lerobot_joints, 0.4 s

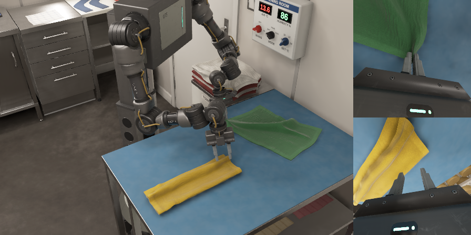R joints 9 3 -5 108 -10 -104 -106, 497 -256 926, 23 -9 -97, 85 50 16, 43. L joints 26 24 -65 112 -76 -68 121, 349 95 849, 29 -17 -94, -41 -91 3, 6. Torso joints 899. Base. Camera 948 -1344 1959, -43 70 -58, 87 50 -4
{"right_j1.pos": 9.4, "right_j2.pos": 3.1, "right_j3.pos": -4.5, "right_j4.pos": 107.9, "right_j5.pos": -10.0, "right_j6.pos": -104.2, "right_j7.pos": -105.5, "right_grip.pos": 39, "left_j1.pos": 25.7, "left_j2.pos": 23.8, "left_j3.pos": -64.6, "left_j4.pos": 112.0, "left_j5.pos": -75.9, "left_j6.pos": -67.8, "left_j7.pos": 121.0, "left_grip.pos": 5, "t1.pos": 899.2, "forward.pos": 0.0, "left.pos": 0.0, "turn_left.pos": 0.0}

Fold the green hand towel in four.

{"right_j1.pos": 9.4, "right_j2.pos": 3.1, "right_j3.pos": -4.5, "right_j4.pos": 107.8, "right_j5.pos": -10.0, "right_j6.pos": -104.1, "right_j7.pos": -105.5, "right_grip.pos": 39, "left_j1.pos": 25.9, "left_j2.pos": 24.4, "left_j3.pos": -68.6, "left_j4.pos": 114.4, "left_j5.pos": -75.0, "left_j6.pos": -69.6, "left_j7.pos": 123.8, "left_grip.pos": 7, "t1.pos": 899.4, "forward.pos": 0.0, "left.pos": 0.0, "turn_left.pos": 0.0}
